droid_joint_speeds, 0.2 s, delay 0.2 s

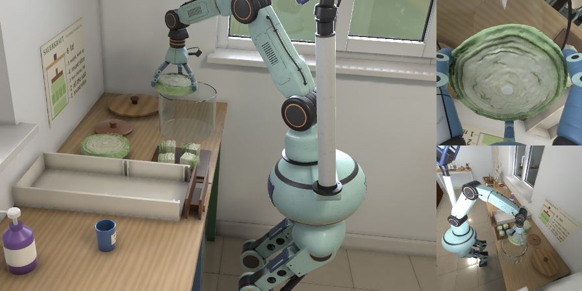R joints 34 24 83 6 65 -126, 444 -296 210, 1 0 -100, 0 100 0, 142, tips 0 -91 141, 76 43 142, -81 47 138. Torso joints 244. Base. Camera 135 1527 924, 6 -88 -47, -99 -10 5

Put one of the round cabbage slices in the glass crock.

[0.14, -0.02, 0.05, 0.02, -0.01, -0.15, 0.00, 0.000, 0.000, 0.000, 0.000, 0.000, 0.000, 0.000, 0.000, 0.000, 0.000, 0.000, 0.000, 0.00]
